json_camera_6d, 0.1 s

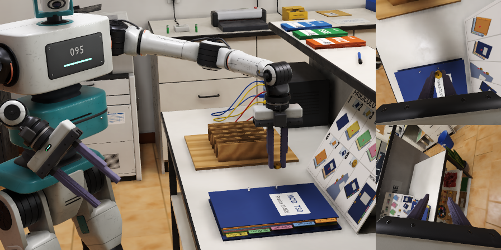R -183 143 1360, 76 64 2, -64 76 14, 60. L 250 107 1737, 4 95 32, 100 -6 6, 22. Base. Camera 786, -4 -94 -33
{"right": {"position": [-0.183, 0.143, 1.360], "rotation": [-0.074, 0.122, -0.990, -0.640, 0.755, 0.141], "gripper": 0.060}, "left": {"position": [0.250, 0.107, 1.737], "rotation": [-0.074, -0.320, 0.945, 0.996, -0.061, 0.057], "gripper": 0.022}, "base": [0.000, 0.000, 0.000]}

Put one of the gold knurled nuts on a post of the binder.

{"right": {"position": [-0.183, 0.143, 1.360], "rotation": [-0.074, 0.122, -0.990, -0.640, 0.755, 0.141], "gripper": 0.060}, "left": {"position": [0.250, 0.120, 1.742], "rotation": [-0.074, -0.320, 0.944, 0.996, -0.061, 0.057], "gripper": 0.000}, "base": [0.000, 0.000, 0.000]}
